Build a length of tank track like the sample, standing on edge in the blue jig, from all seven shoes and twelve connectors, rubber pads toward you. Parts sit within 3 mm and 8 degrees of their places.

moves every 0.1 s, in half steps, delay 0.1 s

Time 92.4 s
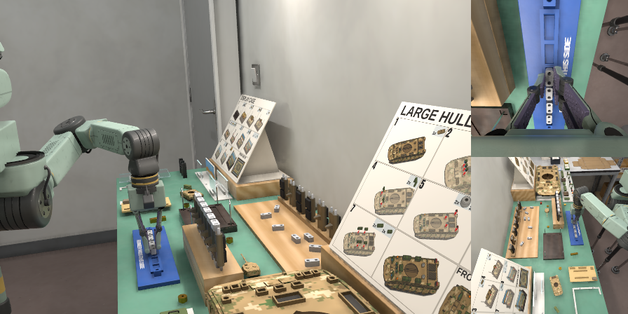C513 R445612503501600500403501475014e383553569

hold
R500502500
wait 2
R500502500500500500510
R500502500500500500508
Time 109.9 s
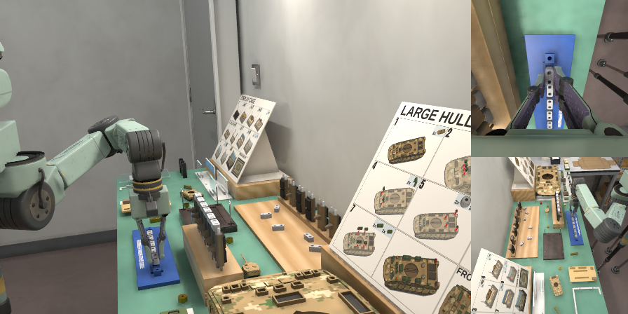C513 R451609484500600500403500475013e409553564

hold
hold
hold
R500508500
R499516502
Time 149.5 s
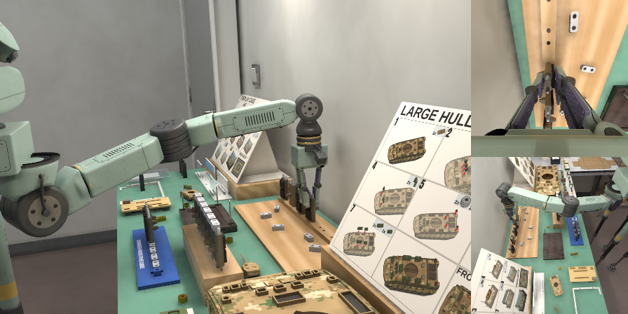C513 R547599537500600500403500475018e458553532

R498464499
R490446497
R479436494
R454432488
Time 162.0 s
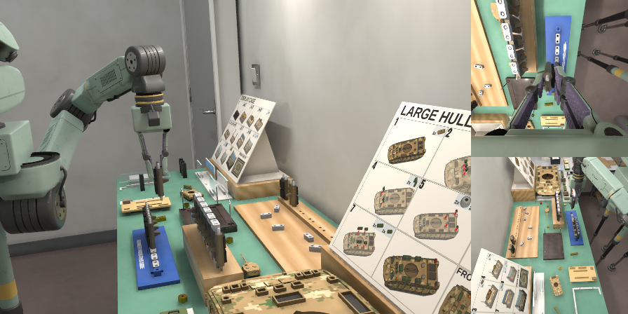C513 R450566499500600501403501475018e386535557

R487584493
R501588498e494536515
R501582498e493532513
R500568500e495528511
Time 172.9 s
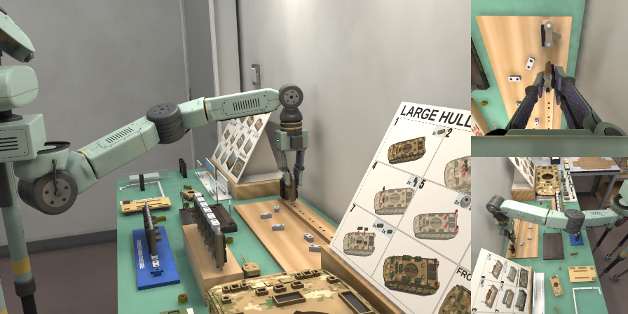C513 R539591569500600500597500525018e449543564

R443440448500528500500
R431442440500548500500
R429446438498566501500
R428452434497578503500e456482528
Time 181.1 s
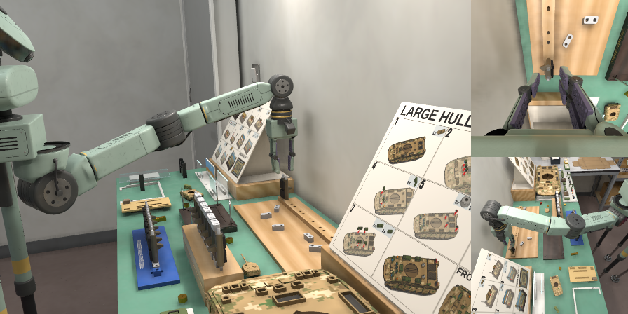C513 R535588586500600500403500475036e449551568

R501526502
R501538502
R500540500
R500536500
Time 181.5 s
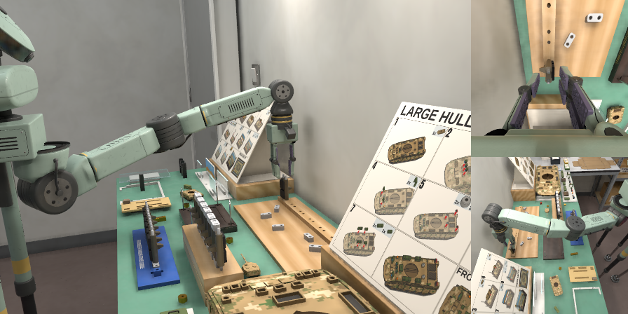C513 R535593586500600500403500475036e449554569

R500530500
R500516500
hold
R500500500
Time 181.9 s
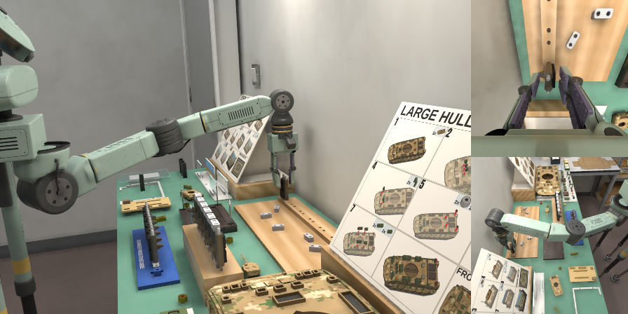C513 R535599586500600500403500475036e448557572

R500500500500498500464
hold
hold
hold
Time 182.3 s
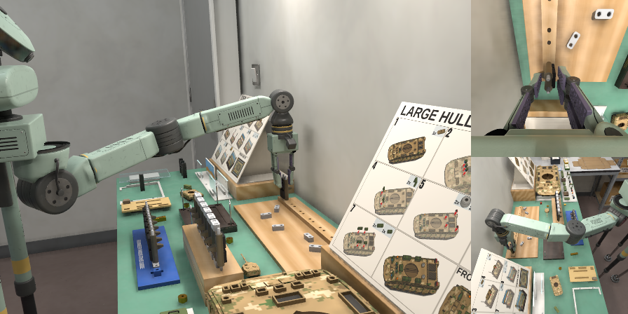C513 R535599586500600500403500474025e448557572

hold
hold
hold
hold
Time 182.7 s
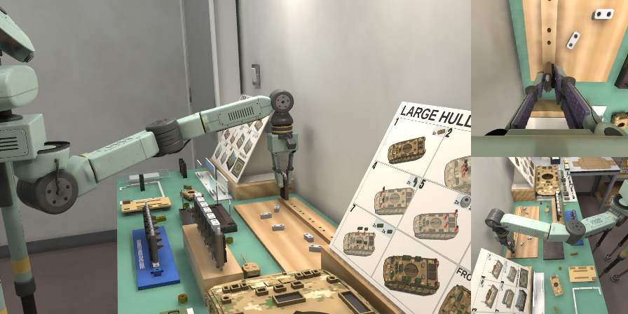C513 R535599586500600500403500474018e448557572

hold
hold
R500484500
R498464499
R494448492
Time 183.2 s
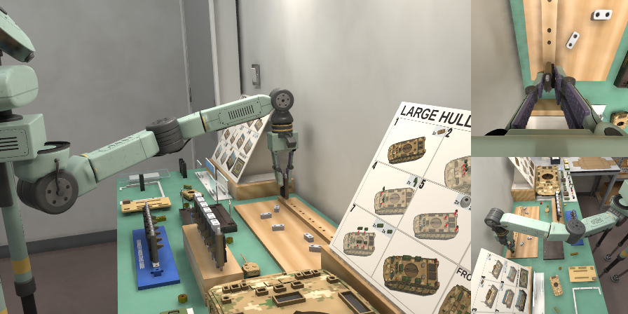C513 R535596586500600500403500475018e448555571

R485438479
R468438456
R450442437
R441446427
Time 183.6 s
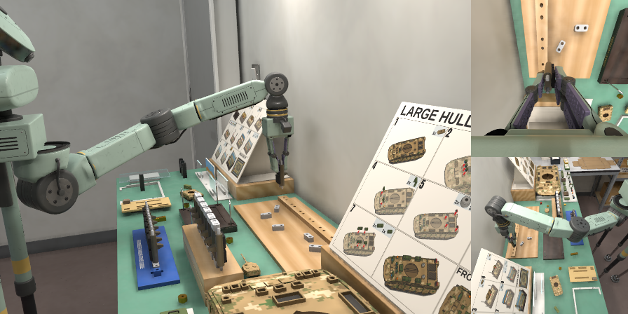C513 R528583577501600501403501475018e442549575

R439450424
R438454422
R437456417
R438460420
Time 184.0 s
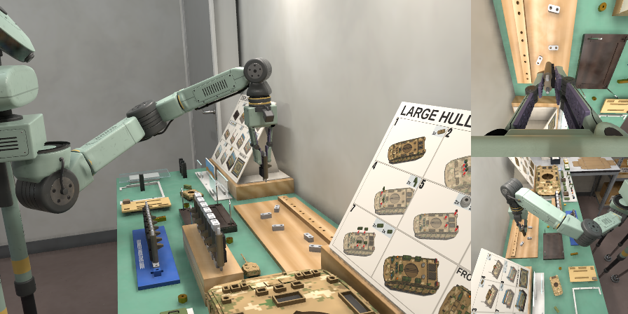C513 R517574563501600501403501475018e434545579

R437462417
R435466417
R434470414
R435474417
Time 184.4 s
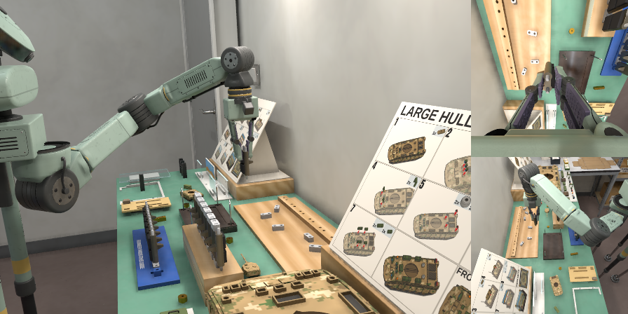C513 R503566544501600501403501475018e428540581

R435478415
R434482412
R432486412
R434490412
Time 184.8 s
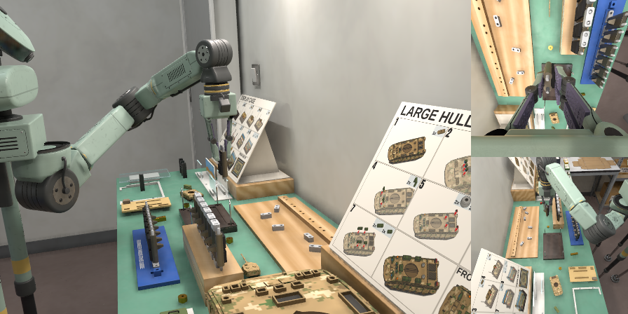C513 R487561523501600501403501474018e424534580

R434494412
R434498412
R434500412
R431504409e517482475
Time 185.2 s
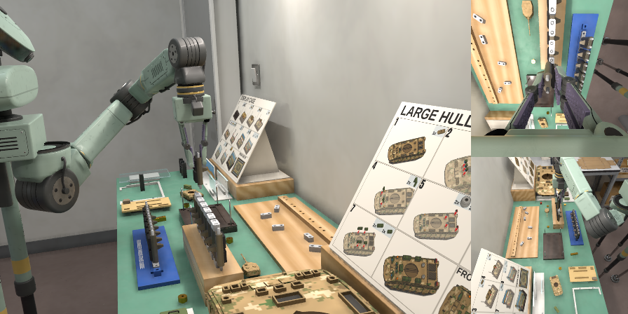C513 R472561504501600501403501474018e425528576

R434506414e538500473
R434512412e545504469
R435518415e555508463
R443530425e553512464
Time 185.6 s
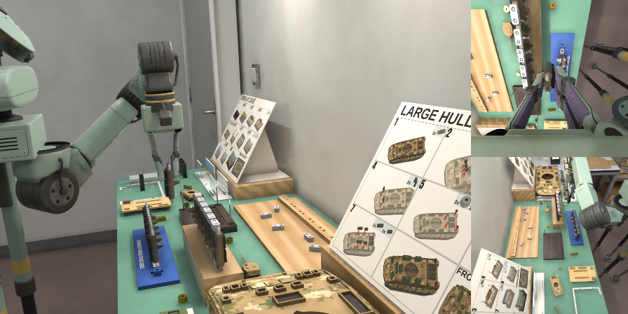C513 R458564486501600501403501474018e434528569

R456546441e556530469
R474568466e545542487
R493582488e526542505
R501586498
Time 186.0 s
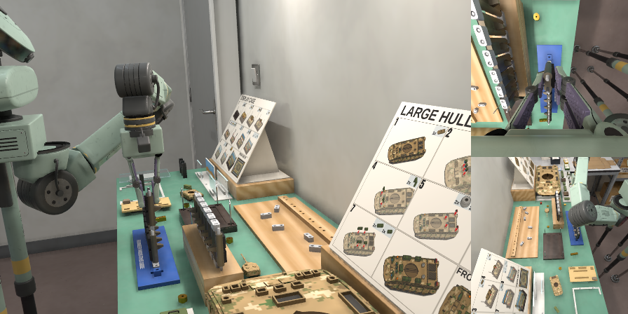C513 R452578478500600501403500474018e443535565

R500582500
R500566500
R500548500
R500524500
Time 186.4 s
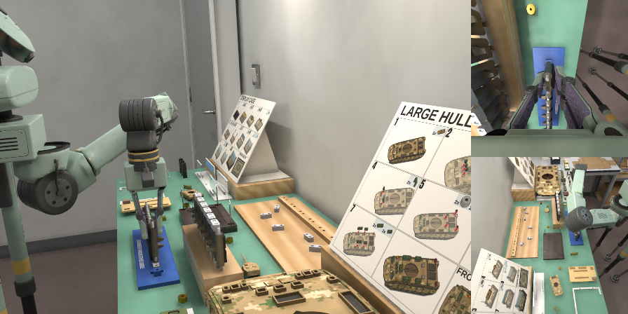C513 R452593477500600500403500474018e445541567

hold
hold
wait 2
R498506506
R499512510
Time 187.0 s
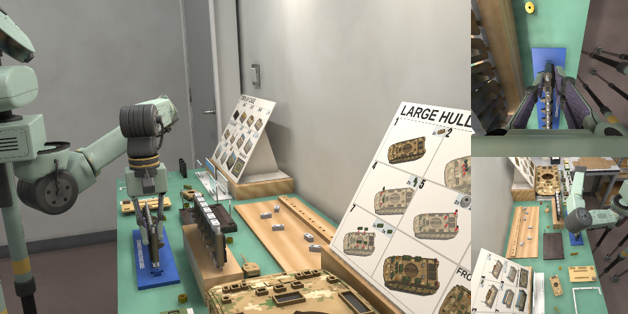C513 R452594478500600500403500474018e445541568

R500518508
R501520504
R500518500
R500516500
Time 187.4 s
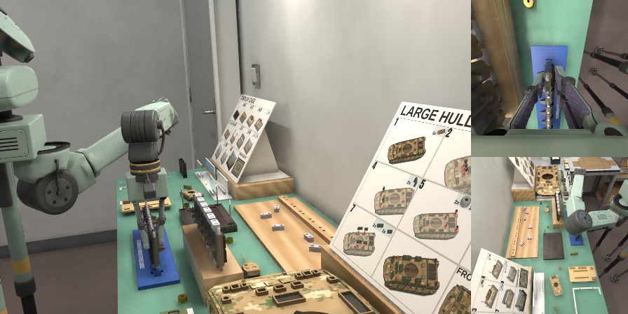C513 R452598479500600500403500475018e445543569

R500510500
hold
hold
R500502500500500500510
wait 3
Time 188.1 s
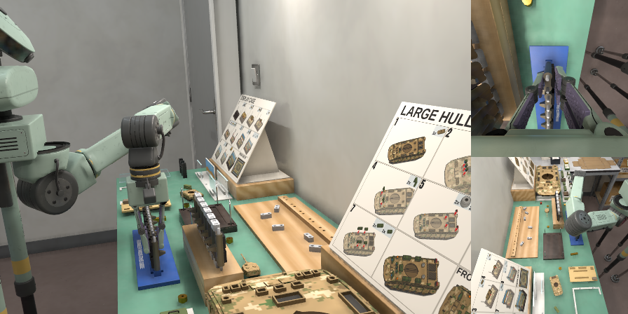C513 R451600479500600500403500475018e445544569

hold
hold
R500500500
hold
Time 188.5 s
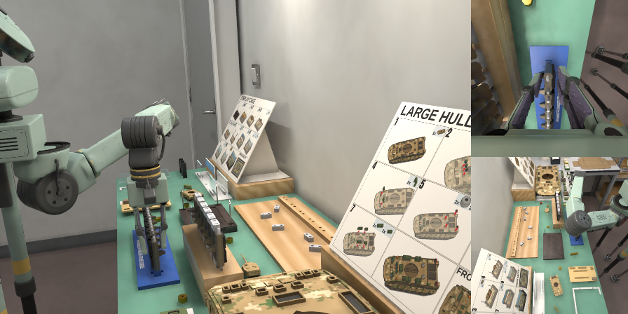C513 R451600479500600500403500475029e445544569

R500490500
R500472500
R503450503
R506428508
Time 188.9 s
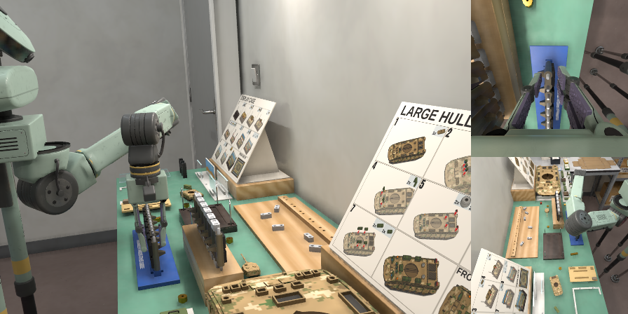C513 R452596479500600500403500475029e444542569

R517420521500502500500
R535424540500506500500
R553436559500510500500
R560450570502512501500
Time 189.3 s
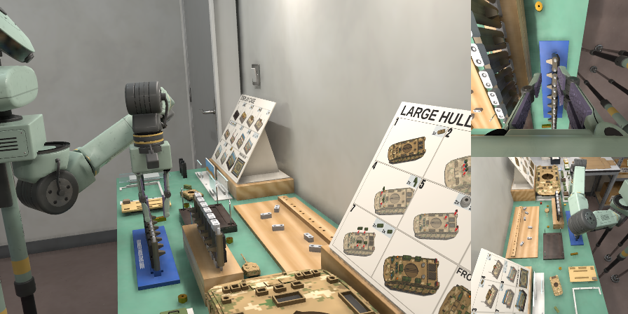C513 R456581484501600500403501477029e440539571

R567460577502514501500e472508528
R568470580502514501500e466498528
R569480582502514501500e460488525
R572488581500514500500e466490520
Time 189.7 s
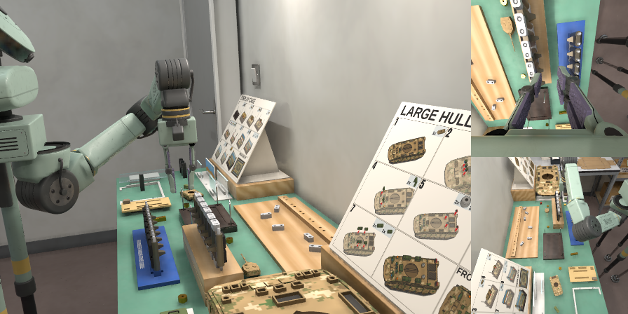C513 R469571500500600500401500486029e434542577

R573496583501514498500e478500515
R573502583502514499500e476494512
R571510583502514499500e485498509
R571514583502514499500
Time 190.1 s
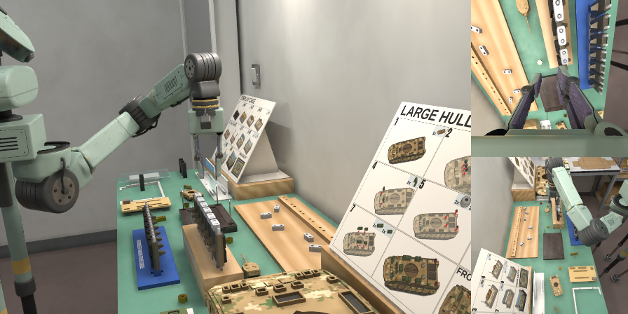C513 R487570520499600499400499498029e428540581

R570524580501514498500e498510506
R570532580501514498500e495500503
R566534579502512499500
R567540577502514499500
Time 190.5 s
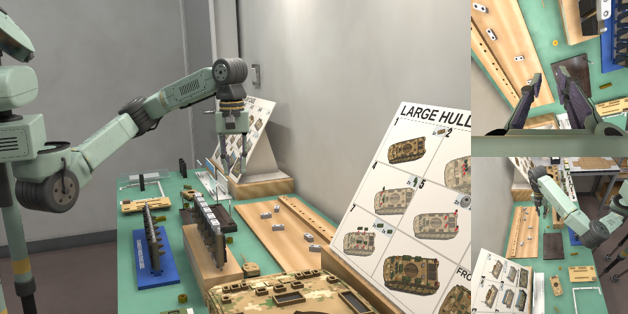C513 R502575538499600499400499509029e429543582

R567548575501514498500
R566552573501512498500
R562554570502510499500
R560556570503508497500
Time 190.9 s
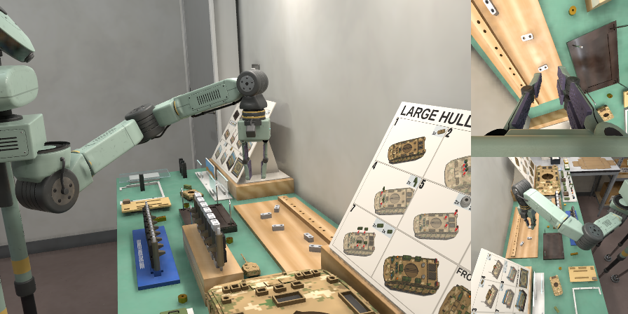C513 R516585555499600499402499518029e434550581

R556564564
R548574554502502499500
R532572535
R516560519
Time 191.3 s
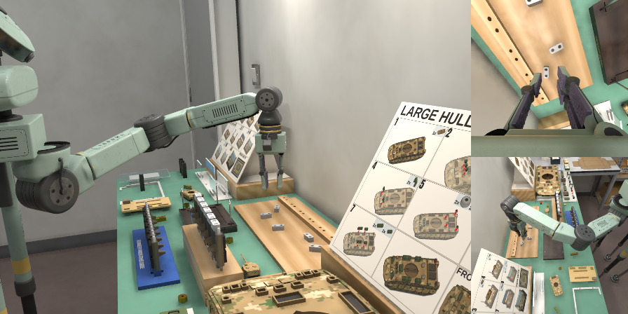C513 R525597566499600499402500521029e438555579

R507538506
R502516501
hold
hold
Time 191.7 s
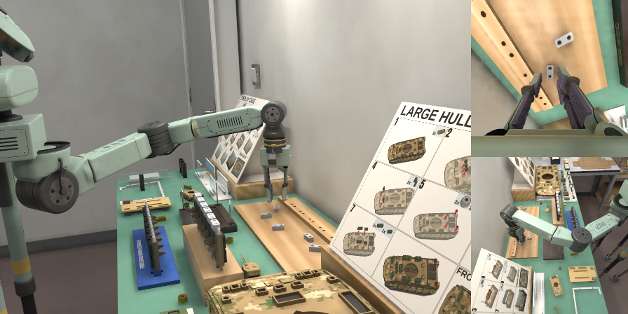C513 R528606569500600500402500521029e439560580

hold
hold
R500512500
R498524499500502500500
R498532499
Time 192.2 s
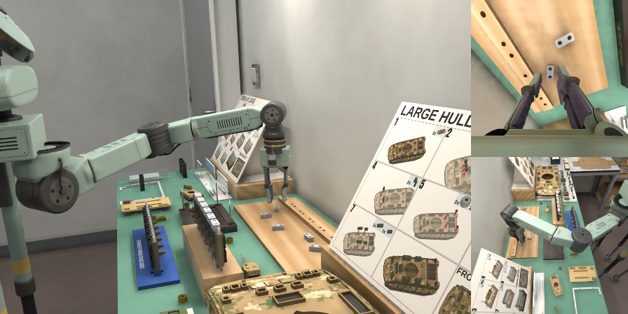C513 R528607569500600501402500521029e439561580

R500528500
R500516500
R500506500
hold
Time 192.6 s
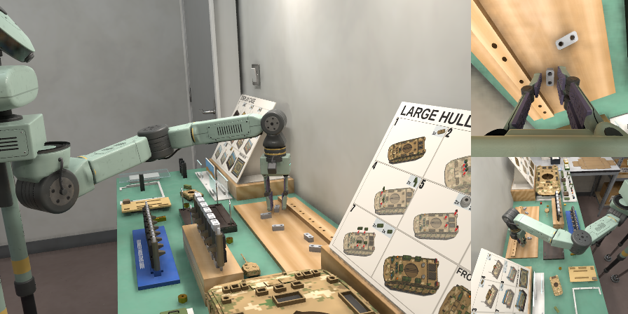C513 R527612568500600500402500522029e439563581

R500500500500500500471
hold
hold
hold
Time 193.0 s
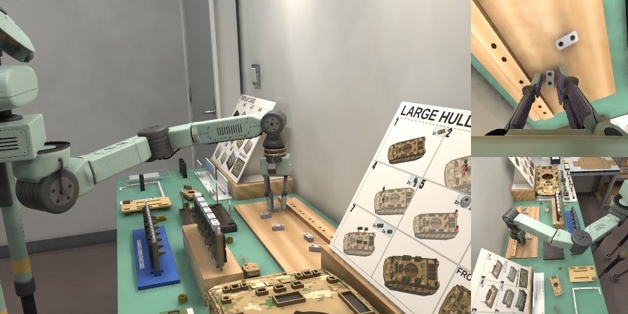C513 R527612568500600500402500522019e439563581

hold
hold
hold
hold
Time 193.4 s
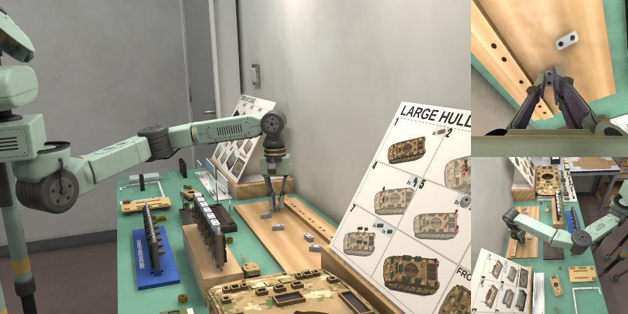C513 R527612568500600500402500522014e439563581

hold
hold
R500480500
R494458498
R475438491500498500500
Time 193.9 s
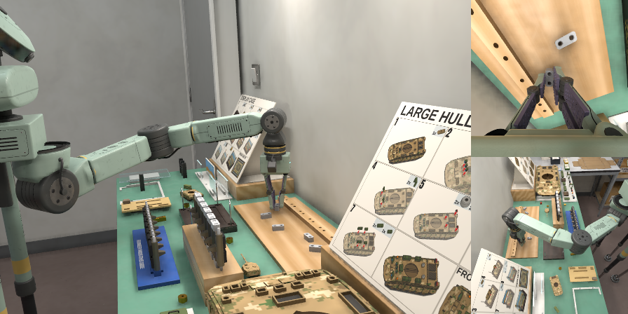C513 R527609568500600500402500522014e439562581

R453428482500496500500
R432428474500490500500
R418434466498486501500
R410442464498484501500e432446523
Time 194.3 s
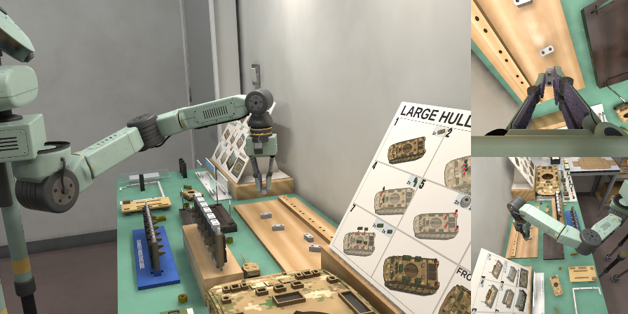C513 R513593563501600501401501515014e428553586

R408448464498482501500e427440518
R402452462499480502500
R401458461499480504500
R401466461497482503500
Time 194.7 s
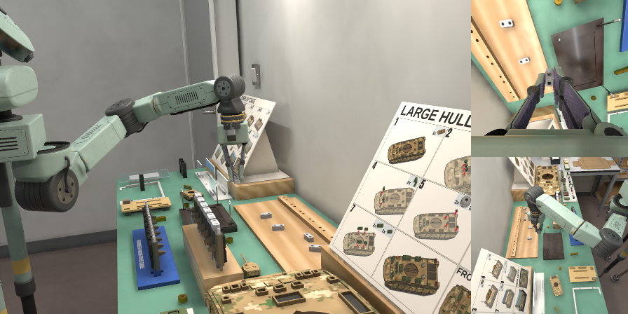C513 R496583556501600501400501503014e416544589

R399474461498482501500
R395484458498480501500e432494515
R393492458499480504500e436502514
R397498459499482504500e433496509
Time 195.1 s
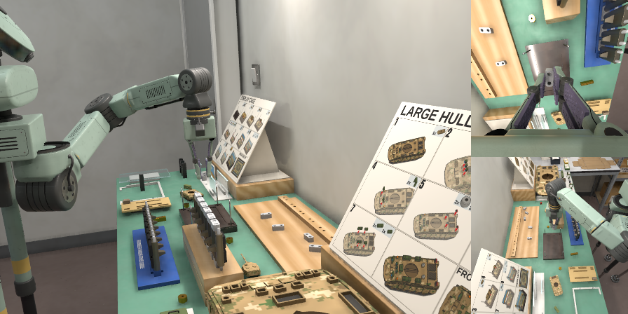C513 R473579547501600501401502489014e400540592

R397498459498482501500
R395496458498484501500
R399500461497488503500
R410514464
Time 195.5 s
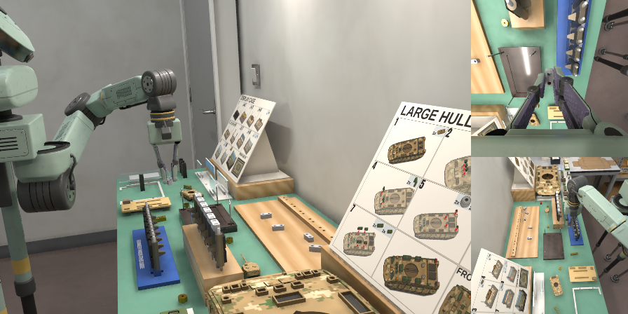C513 R451578537501600501403502477014e384538593

R433530472
R461540484
R483540493
R494526498
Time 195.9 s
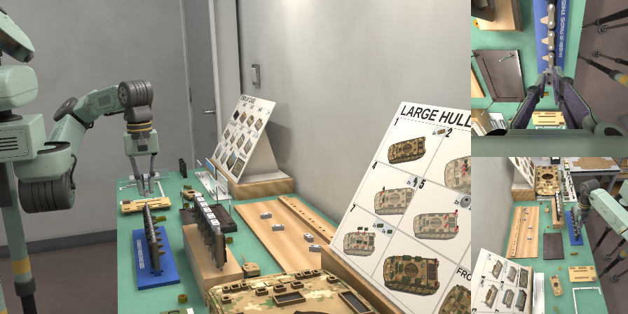C513 R438586532500600500403500475014e375543594

hold
hold
hold
hold
R500508500
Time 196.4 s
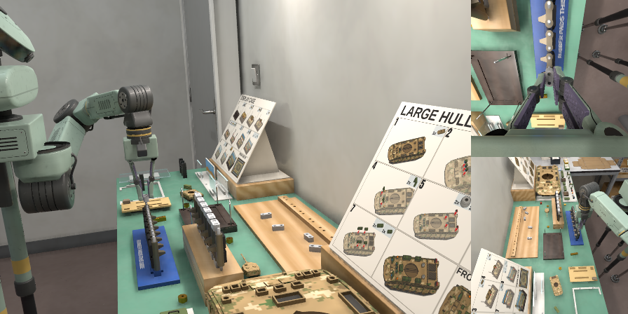C513 R438587532500600500403500475014e375543595

R498516499e494498498
R498520499e494500498
R500520500e498506501
R500520500e499508502
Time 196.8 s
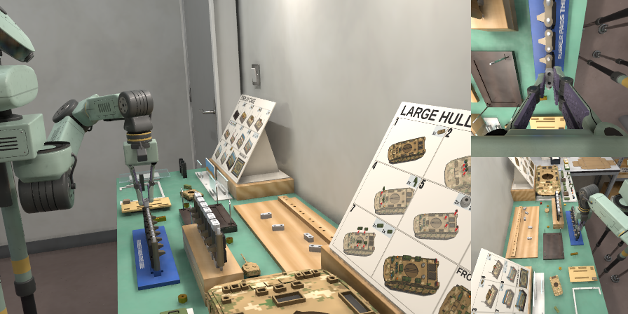C513 R438590532500600500403500475014e374543595

R500518500e499506502
R500510500e499504502
Re500502500
hold
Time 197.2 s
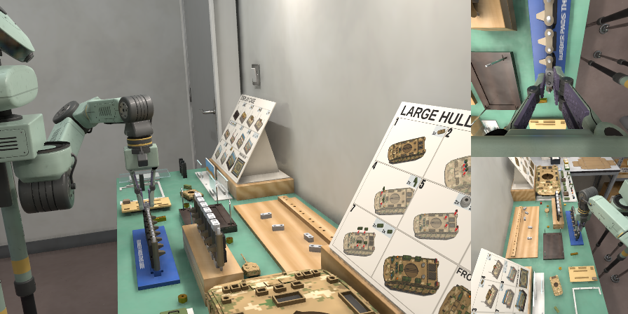C513 R438593532500600500403500475014e374544595

hold
R500504500500500500510
R500504500500500500508
hold
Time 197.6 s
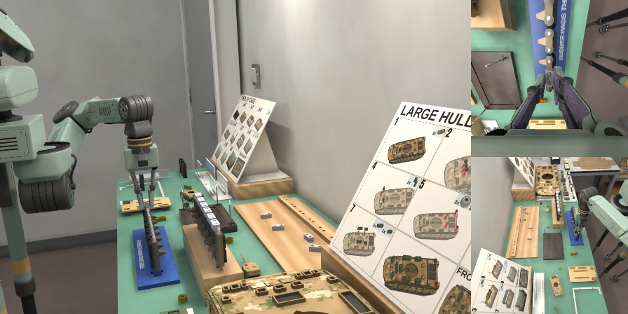C513 R438593532500600500403500475018e374544595

hold
R500496500
R500480500
R506464502500498500500
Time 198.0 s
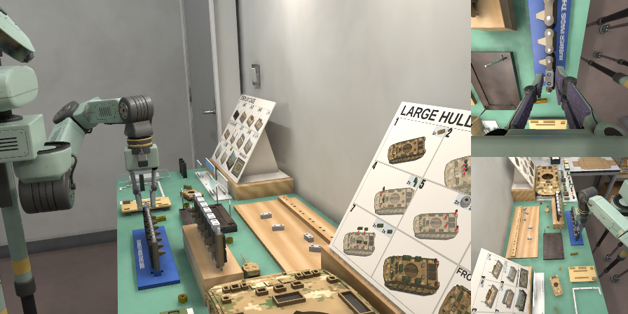C513 R438592532500600500403500475022e374544595

R532456511500492500500
R562458516500482500500
R589470523500462500500
R601482526500444500506e569476489
